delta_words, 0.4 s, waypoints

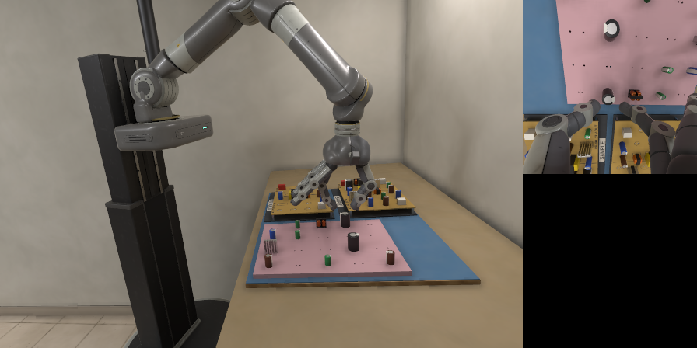R 185 293 733, -7 100 1, -99 -7 11, 32, tips 0 -29 176, 30 125 157, 0 26 178, -30 124 157. Base. Camera 381, -3 26 97, 100 10 0

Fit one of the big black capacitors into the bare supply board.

R right 1 down 4 near 4 tipaway 0 close 1t500500500i500500500m500500500r500500500 B500500500
